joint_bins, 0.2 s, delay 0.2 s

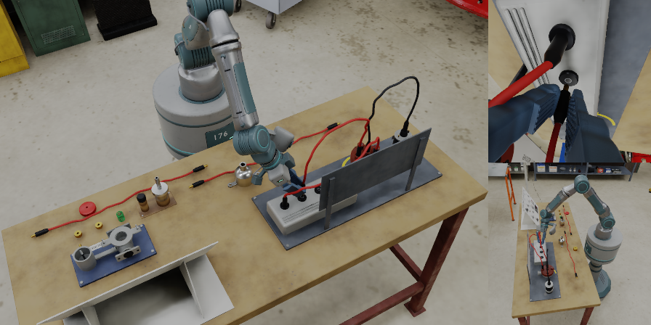R joints 13 35 107 50 41 -116, 610 -6 110, 25 46 -85, -89 46 -1, 13. Torso joints 195. Base. Camera 1316 -594 1212, -59 34 -73, 55 83 -6

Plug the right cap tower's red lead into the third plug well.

128 130 128 130 127 126 0 128 128 128 128
